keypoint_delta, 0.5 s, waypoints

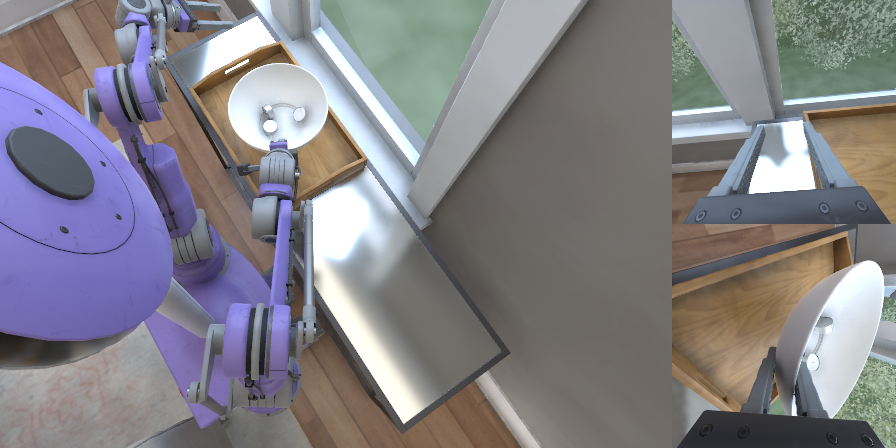R -120 1016 500, -5 77 63, -8 -64 77, 20. L -291 971 864, 70 55 46, 55 0 -84, 56. Camera 1960, 2 96 28, 100 -2 0

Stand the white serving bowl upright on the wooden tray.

R476566522500483523505507492 L500500499498499505503499497
